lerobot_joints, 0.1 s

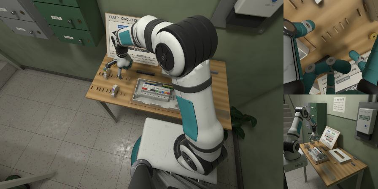R joints -46 33 94 5 50 43, 460 434 115, 0 9 -100, 100 -1 0, 91, tips 0 -59 146, 111 -36 130, 30 41 147, -30 41 147, 20 7 93. Torso joints 685. Base. Camera 3 203 760, 43 10 -90, 23 -97 0
{"j1.pos": -45.7, "j2.pos": 32.8, "j3.pos": 93.9, "j4.pos": 4.8, "j5.pos": 49.6, "j6.pos": 43.2, "grip.pos": 58, "thumb_x.pos": 0.0, "thumb_y.pos": -59.0, "thumb_z.pos": 146.3, "index_x.pos": 111.0, "index_y.pos": -36.0, "index_z.pos": 129.6, "middle_x.pos": 30.3, "middle_y.pos": 41.1, "middle_z.pos": 146.7, "ring_x.pos": -29.7, "ring_y.pos": 41.1, "ring_z.pos": 146.5, "little_x.pos": 19.7, "little_y.pos": 6.6, "little_z.pos": 93.4, "t1.pos": 684.6, "forward.pos": 0.0, "left.pos": 0.0, "turn_left.pos": 0.0}

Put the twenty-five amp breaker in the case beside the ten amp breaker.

{"j1.pos": -48.2, "j2.pos": 39.4, "j3.pos": 83.0, "j4.pos": 4.6, "j5.pos": 53.4, "j6.pos": 46.1, "grip.pos": 58, "thumb_x.pos": 0.0, "thumb_y.pos": -59.0, "thumb_z.pos": 146.3, "index_x.pos": 110.9, "index_y.pos": -35.8, "index_z.pos": 129.8, "middle_x.pos": 30.3, "middle_y.pos": 41.1, "middle_z.pos": 146.6, "ring_x.pos": -30.4, "ring_y.pos": 41.4, "ring_z.pos": 146.5, "little_x.pos": 19.5, "little_y.pos": 6.6, "little_z.pos": 93.2, "t1.pos": 684.6, "forward.pos": 0.1, "left.pos": 0.0, "turn_left.pos": 0.0}
